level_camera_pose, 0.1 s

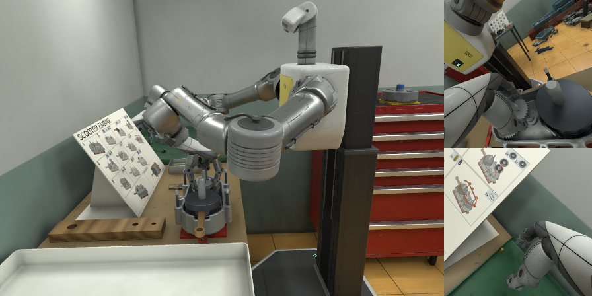R -377 371 1317, 0 100 0, -96 0 -29, 68, tips 12 9 134, 25 93 136, 7 92 135, -11 43 71. L -66 366 836, -1 100 0, -94 -1 -33, 39, tips 14 -23 134, 26 -78 135, 7 -79 135, -11 -47 60. Base. Camera 1243, -1 30 96, 100 4 0
R406593579500600500404500471068t500500500i500500500m500500500r500500500 L484592459499600500406499467039t500500500i500500500m500500500r500500500 B500500500

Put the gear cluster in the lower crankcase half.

L484593459499600500406499467024t500462487i497521494m499519494
